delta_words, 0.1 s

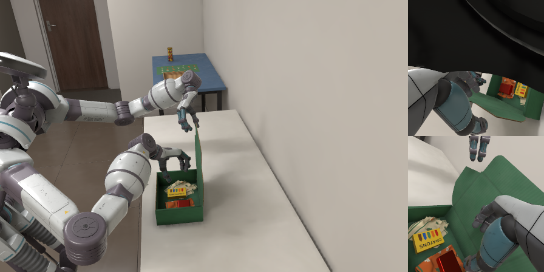R -145 841 1247, 20 98 5, 72 -18 67, 67, tips 21 13 154, 34 100 155, 9 101 154. L -79 735 1496, 34 85 -40, 50 20 84, 60, tips 22 -18 153, 33 -98 155, 9 -99 154. Base. Camera 1041, -1 47 88, 100 3 0

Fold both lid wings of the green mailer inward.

R right 10 up 20 near 32 ccw 14 tipright 4 close 4t500501500i500498500m500498500 L down 1 tipaway 0 close 1t500500500i500500500m500500500 B500500500
